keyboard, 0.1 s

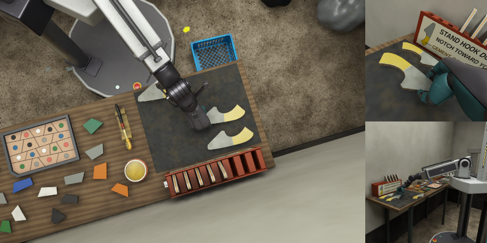R 87 1324 134, 24 96 12, 39 2 -92, 14, tips 17 28 121, 15 81 123, 7 34 82, -8 30 74, -17 31 66. Base. Camera 2144, 0 100 9, 100 0 0

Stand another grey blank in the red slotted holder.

> d2 r17 e1 j3 x14 middle 0 0 -1
